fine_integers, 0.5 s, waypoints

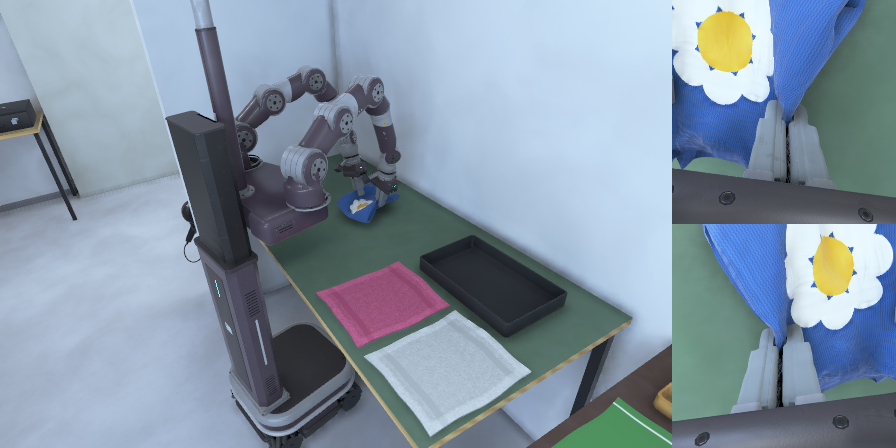R 470 -65 843, 0 26 -97, 1 97 26, 7. L 468 51 844, 1 -25 -97, 0 97 -25, 6. Base. Camera -533 -1103 1629, 51 68 -52, 77 -64 -7
46996,-6539,84349,-163,-31121,-4056,740,46819,5076,84402,4,31073,-4023,649,0,0,0

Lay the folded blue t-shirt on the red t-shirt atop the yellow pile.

42459,365,93522,-32,-31088,-4073,437,42214,12049,93525,-3,31076,-4016,505,6,-3,-1
